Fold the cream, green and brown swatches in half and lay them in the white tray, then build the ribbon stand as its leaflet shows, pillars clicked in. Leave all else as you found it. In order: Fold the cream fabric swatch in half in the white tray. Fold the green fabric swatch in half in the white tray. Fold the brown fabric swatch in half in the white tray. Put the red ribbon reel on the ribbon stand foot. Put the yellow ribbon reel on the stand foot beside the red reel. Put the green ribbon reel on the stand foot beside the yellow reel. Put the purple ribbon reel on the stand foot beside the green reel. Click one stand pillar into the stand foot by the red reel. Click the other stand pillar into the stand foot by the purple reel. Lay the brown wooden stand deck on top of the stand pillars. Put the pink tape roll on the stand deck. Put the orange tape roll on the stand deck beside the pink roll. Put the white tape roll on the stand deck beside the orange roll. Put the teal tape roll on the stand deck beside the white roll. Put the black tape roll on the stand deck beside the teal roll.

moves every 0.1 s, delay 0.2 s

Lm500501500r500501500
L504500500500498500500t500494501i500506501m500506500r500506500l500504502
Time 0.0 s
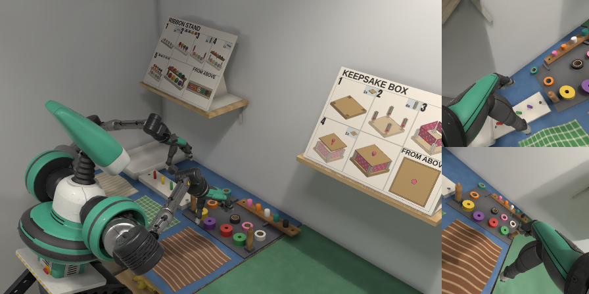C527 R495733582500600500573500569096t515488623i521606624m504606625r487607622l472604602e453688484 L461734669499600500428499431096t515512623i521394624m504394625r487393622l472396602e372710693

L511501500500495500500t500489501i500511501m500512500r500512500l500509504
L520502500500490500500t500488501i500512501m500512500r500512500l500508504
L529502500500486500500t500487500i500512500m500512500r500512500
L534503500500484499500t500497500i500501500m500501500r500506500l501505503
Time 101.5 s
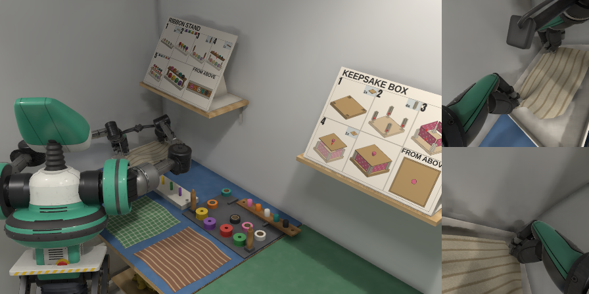C527 R429765780507597525478477595000t515540624i521550625m504550625r488547622l473549609e462727666 L393766745513598512518510402000t514454623i522452625m505451625r487453622l472452610e318723669

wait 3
R500501499
hold
hold
R500499500
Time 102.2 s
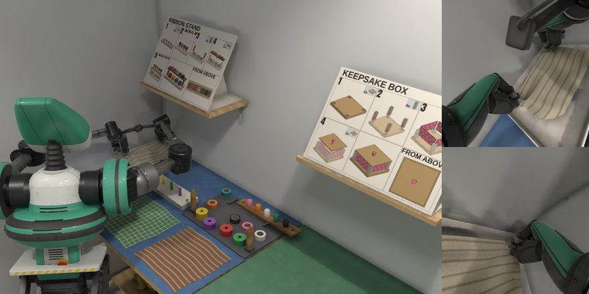C527 R429765780507597525478477595000t515540624i521550625m504550625r488547622l473549609e462727665 L393766745513598512518510402000t514454623i522452625m505451625r487453622l472452610e318723669

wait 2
R500495500502501500500 L500495500501500500500
R500489500504501499500 L500490500502499501500
R499483499507501499500 L500483499503499502500
R499479499510501499500 L501478499504499502500
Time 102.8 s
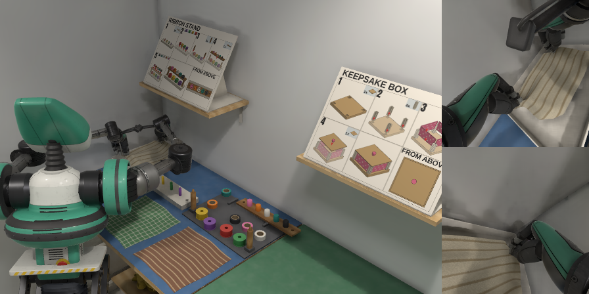C527 R429764780507596526478476595000t515540624i521550625m504550625r488547622l473549609e463726665 L393765746513598513518511402000t514454623i522452625m505451625r487453622l472452610e318722669

R499477499511501498500 L501476500505498503500
R500477500511502498500 L500477500505498503500
R499477500510502498500 L500477500505498503500
R499477500510502498500 L500477500505498502500e503486498
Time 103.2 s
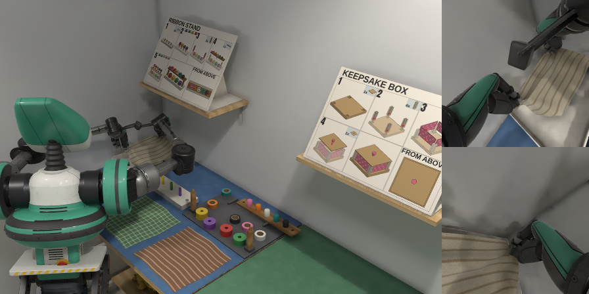C527 R429756781510592539479464591000t515540624i521550625m504550625r488547622l473549609e466726662 L393756746509598519520517404000t514454623i522452625m505451625r487453622l472452610e320718669

R498477500510502498500 L500476500505498502500
R499477500511502499500 L500476500504499503500
R500478500510501499500 L500477500504499503500
R500477501509501498500 L500477501504498502500
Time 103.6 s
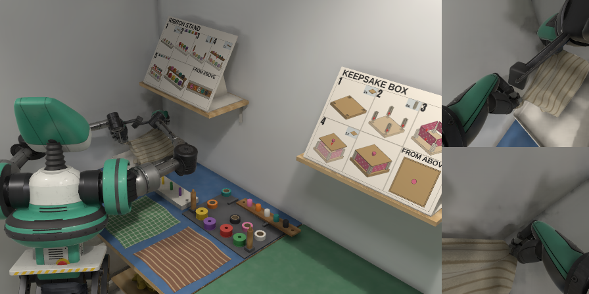C527 R429746781514585551481452585000t515540624i521550625m504550625r488547622l473549609e468725660 L393747746505596526522524406000t514454623i522452625m505451625r487453622l472452610e321713668

R498477501508501498500 L499476501505498502500
R497477501507501499500e500495501 L498476502504499502500
R497477502506501499500e499493501 L498476502504499502500
R498477502506501499500 L498477502504499502500
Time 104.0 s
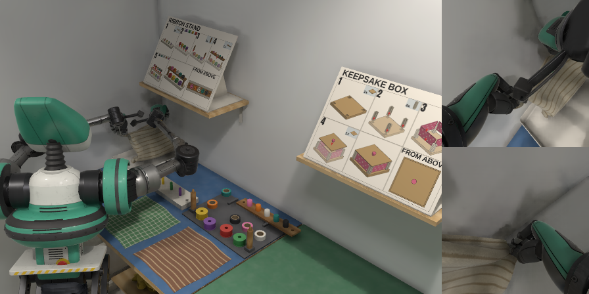C527 R429737782517577561481442579000t515541624i521550625m504550625r488547622l473549609e469724660 L392738747501595532523531408000t514454623i522452625m505451625r487453622l472452610e323709667

R498477502506501499500 L498477502504499502500
R498478502506501499500 L498478502504498502500
R497479503505501499500 L497478503504498502500
R496481505504501499500 L496481504504499502500
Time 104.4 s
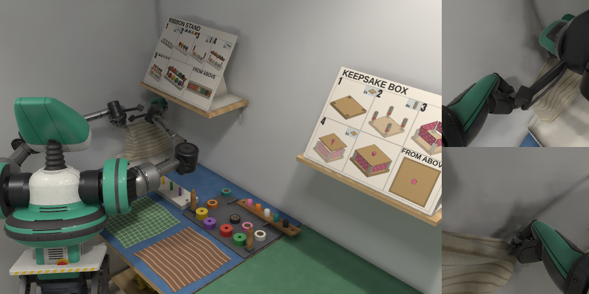C527 R428727783518572567481436574000t515541624i521550625m504550625r488547622l473549609e468723661 L391728748498593537523536410000t514454623i522452625m505451625r487453622l472452610e324705666

R494488506503501500500 L494488505
R493495507 L494495506
R495500505 L496499504
hold
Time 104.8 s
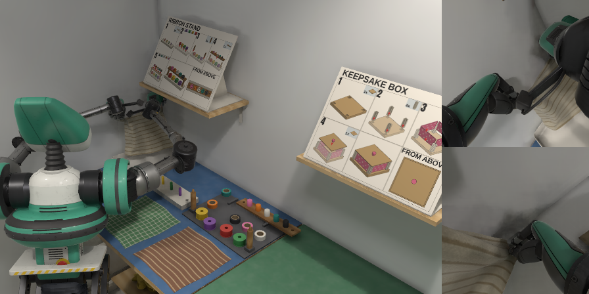C527 R426721785520568570481432571000t515541624i521550625m504550625r488547622l473549609e466722663 L390722750496591541524540412000t514454623i522452625m505451625r487453622l472452610e325703665

hold
hold
hold
hold
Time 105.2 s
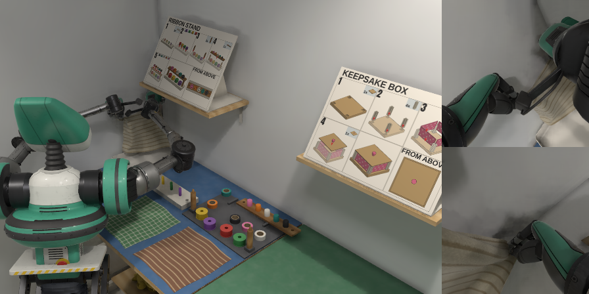C527 R425721786520568570482432571000t515541624i521550625m504550625r488547622l473549609e465722663 L389722751496591541524540412000t514454623i522452625m505451625r487453622l472452610e324703666

hold
hold
L499499499
hold
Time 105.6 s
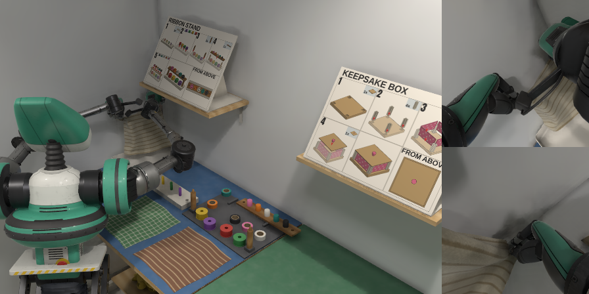C527 R425721786520568570481432571000t515541624i521550625m504550625r488547622l473549609e465722663 L389722751496591541524540412000t514454623i522452625m505451625r487453622l472452610e324703666

hold
hold
hold
hold
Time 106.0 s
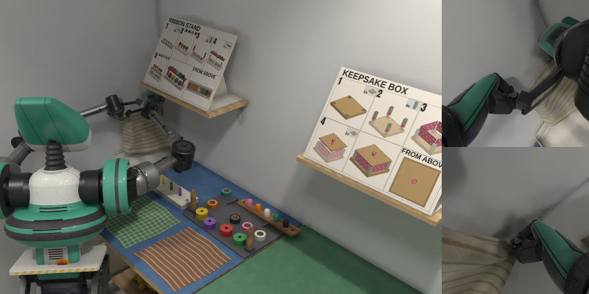C527 R425721786520568570481432571000t515541624i521550625m504550625r488547622l473549609e465722663 L389722751496591541524540412000t514454623i522452625m505450625r487453622l472452610e324703666

hold
hold
hold
hold
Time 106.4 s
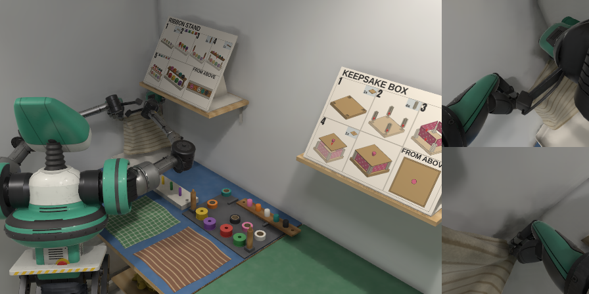C527 R425721786520568570481432571000t515541624i521550625m504550625r488547622l473549609e465722663 L389722751496591541524540412000t514454623i522452625m505450625r487453622l472452610e324703666

hold
hold
hold
hold
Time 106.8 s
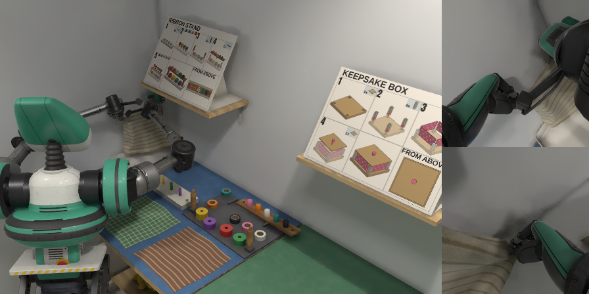C527 R425721786520568570481432571000t515541624i521550625m504550625r488547622l473549609e465722663 L389722751496591541524540412000t514454623i522452625m505450625r487453622l472452610e324703666

hold
hold
hold
hold
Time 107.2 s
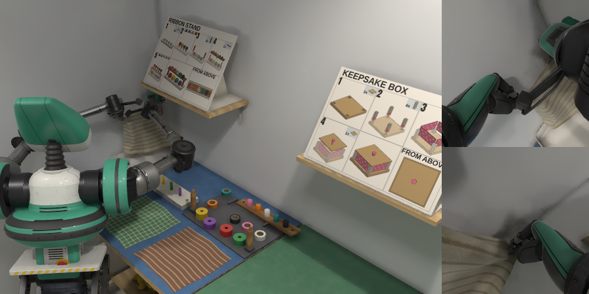C527 R425721786520568570481432571000t515541624i521550625m504550625r488547622l473549609e465722663 L389722751496591541524540412000t514454623i522452625m505450625r487453622l472452610e324703666

hold
hold
hold
hold
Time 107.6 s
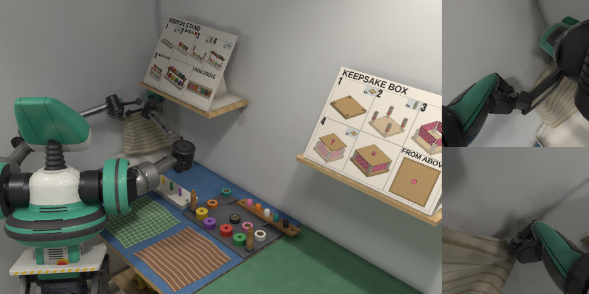C527 R425721786520568570481432571000t515541624i521550625m504550625r488547622l473549609e465722663 L389722751496591541524540412000t514454623i522452625m505450625r487453622l472452610e324703666

R500499500500499500500
R501499500500497500500 L500499499500498499500
R502499500500494500500 L499499499499497497500e501498499
R502500499501491500500 L499499499499495495500
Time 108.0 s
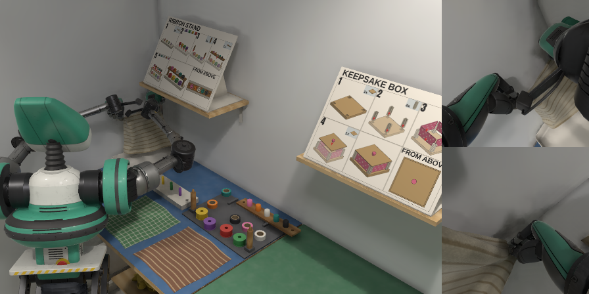C527 R425721786519568570481432571000t515541624i521550625m504550625r488547622l473549609e465722663 L389722751496591541524540412000t514454623i522452625m505450625r487453622l472452610e324703666

R502500499501488501500 L499500499499494493500
R502499499501486501500 L500500499499494492500
R502498500501485501500 L500500499499494492500e501495498
R502499499501485501500 L499499499499493493500
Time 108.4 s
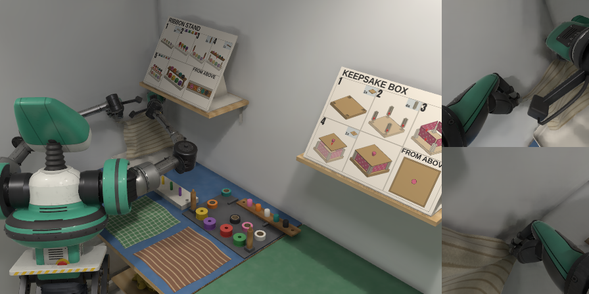C527 R425721786509568573471432567000t515541624i521549625m504550625r488547622l473549609e468721661 L389722751500592539533537413000t513452622i522452625m505450626r487453622l472452610e325703665

R502499499500486501500 L499499499499493493500t502502501i499499500m499500499r500497500l500497500
R504499500500488501500 L500499499499494493500l501496500
R504498501501489501500 L499500499499494493500t502501500r500497500e501499499
R503499501501489501500 L499500499499494494500t504483493i498512495m501506497
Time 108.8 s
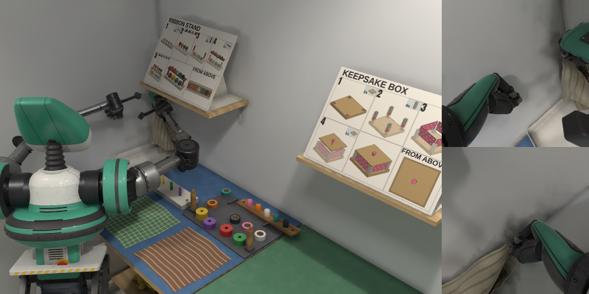C527 R425721786494568573459432560000t514541624i521549625m504550625r488547622l473549609e470716659 L389722751506592538545532416000t513453623i522450626m504450626r487451622l472450610e326702665

R503499501500488501500 L499499500499494493500t503485493i499511495m500505497
R502500501500488500500 L500499500499495493500t502492497i500507498m500503499
R502500500501489500500 L499500499500495495500t502502500i500502500m500501500
R500500499501493500500 L499500499500497497500t501503500i500501500
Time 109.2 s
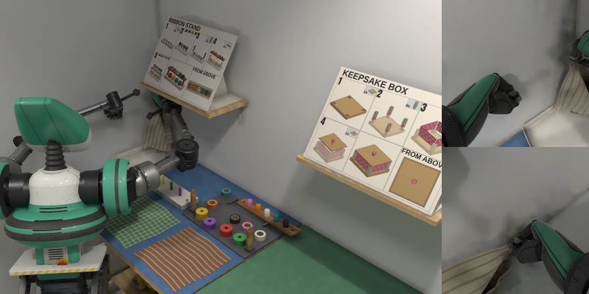C527 R426721787481568571450431553000t514541624i521549625m504550625r488547622l473549609e468722661 L389722750512592538554526420000t513452622i522450625m503449625r487449622l473448610e327702665

Lt501505501i499500500m500499500
L500499499t501502500m499500500
Lt501500500i500501500
R500499500
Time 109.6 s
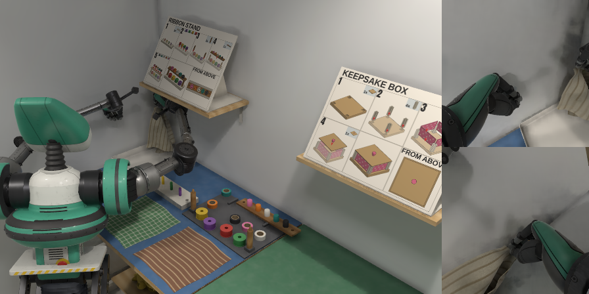C527 R426721786475567570446431547000t514541624i521548625m504550625r488547622l473549609e467724662 L389722750514591538558523422000t513456623i522449626m503449626r487449622l473448610e327702665

Lm501500500
hold
Lt501499499m501501499
hold
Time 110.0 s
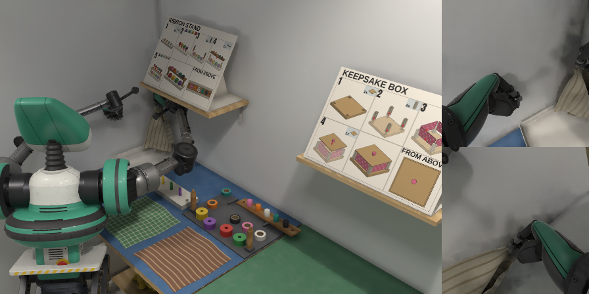C527 R426721787475567570446431548000t514541624i521548625m504550625r488547622l473549609e466724662 L389722750514591538558523422000t513456623i523449626m503449626r487449622l473448610e327702665

hold
hold
hold
hold
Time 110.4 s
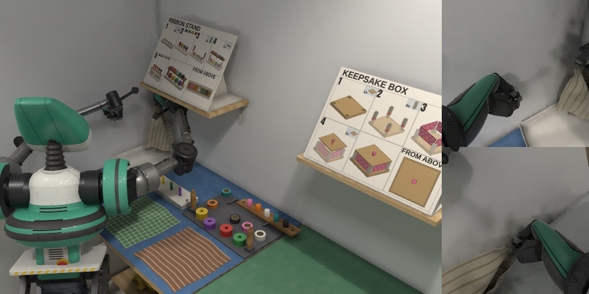C527 R426721787475567570446431548000t514541624i521548625m504550625r488547622l473549609e466724662 L389722750514591538558523422000t513456622i523449626m504449625r487449622l473448610e327702665

hold
hold
hold
hold
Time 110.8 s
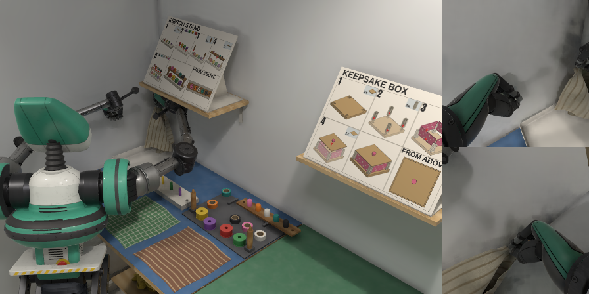C527 R426721787475567570446431548000t514541624i521548625m504550625r488547622l473549609e466724662 L389722750514591538558523422000t513456622i523449626m504449625r487449622l473448610e327702665

R500499499500499501500 L501504499499501499500t500501500i500499500m500499500r500498500l499498500
R500499498 L503509499498502499500t500511502i501491502m499491501r500492500l498491501
R500499497 L504515498497504498500t500522502i501481502m500481501r500480501l499483501e493502502
R501499497 L505519498497505497500t500525501i501478500m500478501r500478500l500483500e490500502
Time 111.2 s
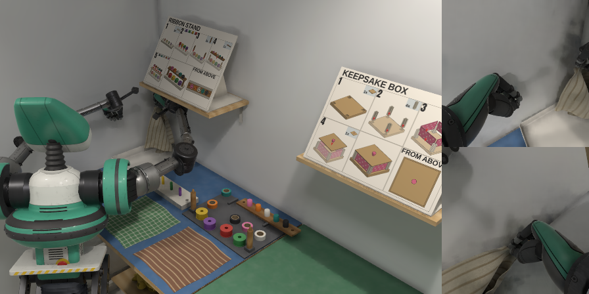C527 R426721786474567570446430547000t514541624i521548625m504550625r488547622l473549609e466724662 L389723750515592537557522421000t513456622i523449626m504449625r487448622l472447610e327703665

R501499496 L505521498496506497500t501517500i500483499m501485499e491503503
R500499496 L507521497496506497500t501508500i498491498l502493499
R501499496 L506522497496506497500t501502500l501494499
R501499497 L506521498496506497500m500499500
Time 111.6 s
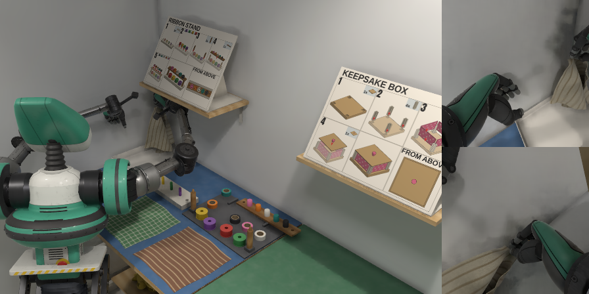C527 R426721785474567570446430547000t514541624i521548625m504550625r488547622l473549609e468724661 L391731749521593531552517416040t514481624i524426626m504427626r487426622l472429610e323705666

R500498495 L506522498496506497500i499500500
R500498492 L506521497496506497500t501499501i499501500
R500498490 L506521495497505497500
R500498488 L507521494497505497500
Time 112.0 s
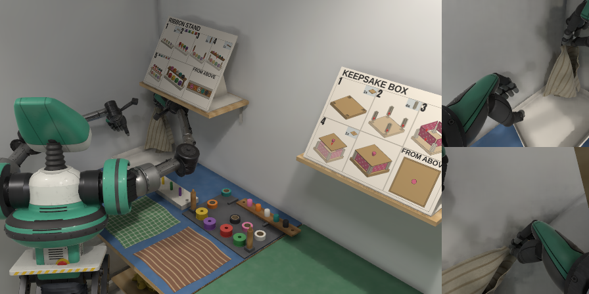C527 R426721784474567569446430547000t514541624i521548625m504550625r488547622l473549609e470724659 L394740748527593524546510412042t514482624i521425626m504425625r487425622l473423609e321710668

R499499487 L507521495497505497500
R500499487 L506521495497505498500e496508502
R499499487500499500500 L506521495497505498500
R499498487 L505520496497504498500
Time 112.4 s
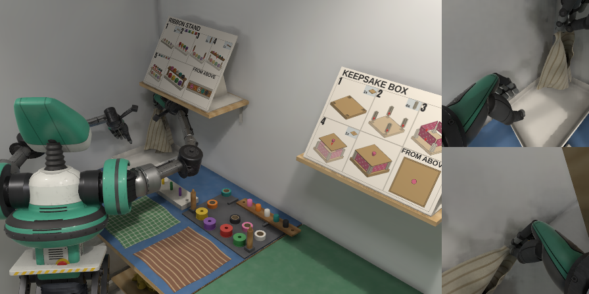C527 R426720779474567570446430547000t514541624i521548625m504550625r488547622l473549609e474724655 L397749746532593518539504408041t515481625i521425626m504425625r487425622l473423609e319714669

R497498483 L504513497
R495498479 L502505498499501499500
R494498476
R493498476e512493482
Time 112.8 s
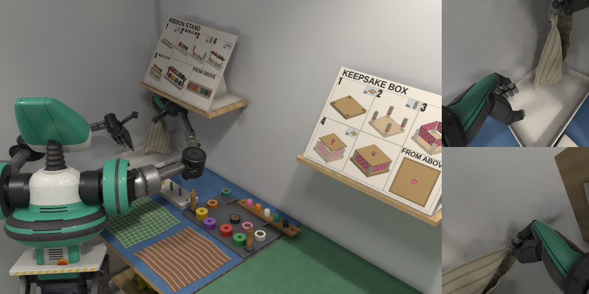C527 R426720773474567570446430547000t514541624i521548625m504550625r488547622l473549609e478723650 L399756744535593513535500406041t515481625i521425626m504425625r487425622l473423609e318717669

R492499477500499501500e511493483
R493498478
R494500482
R496498486
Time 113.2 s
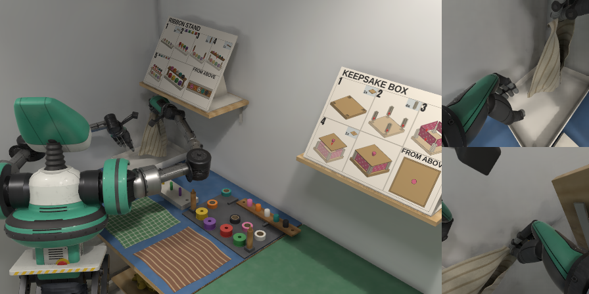C527 R423720764473566570447430547000t514541624i521548625m504550625r488547622l473549609e483721643 L399756744535593513535500406041t515481625i521425626m504425625r487425622l473423609e318717669

R497498492
hold
R499500500
hold
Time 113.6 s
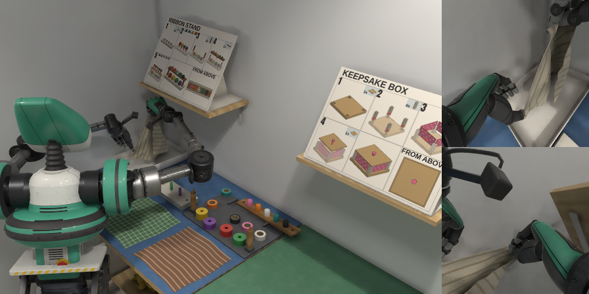C527 R422719759473567570447430547000t514541624i521548625m504550625r488547622l473549609e484720640 L399756744535593513535500406041t515481625i521425626m504425625r487425622l473423609e318717669

hold
hold
hold
hold
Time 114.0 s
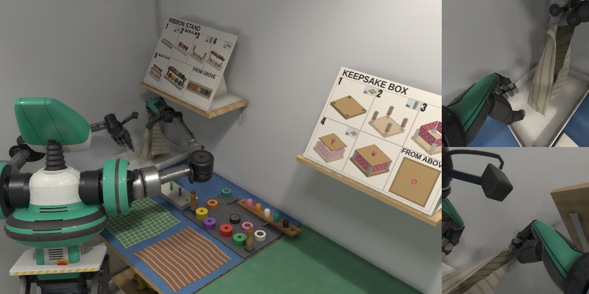C527 R422719759473567569447430547000t514541624i521548625m504550625r488547622l473549609e484720640 L399756744535593513535500406041t515481625i521425626m504425625r487425622l473423609e318717669

hold
hold
hold
hold
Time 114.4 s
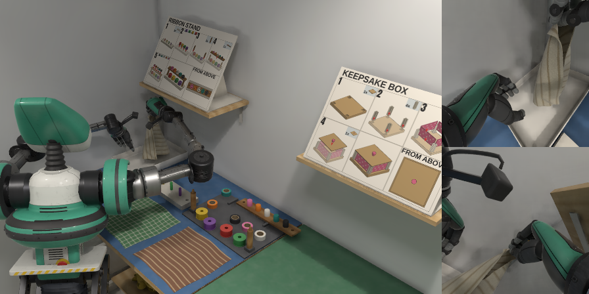C527 R422720759473567569447430547000t514541624i521548625m504550625r488547622l473549609e484720640 L399756744535593513535500406041t515481625i521425626m504425625r487425622l473423609e318717669

hold
hold
hold
hold
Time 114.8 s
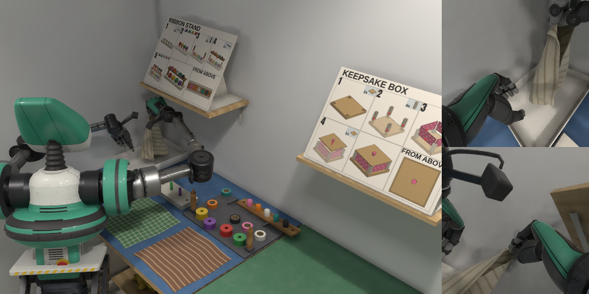C527 R422720759473567569447430547000t514541624i521548625m504550625r488547622l473549609e484720640 L399756744535593513535500406041t515481625i521425626m504425625r487425622l473423609e318717669

hold
hold
hold
hold
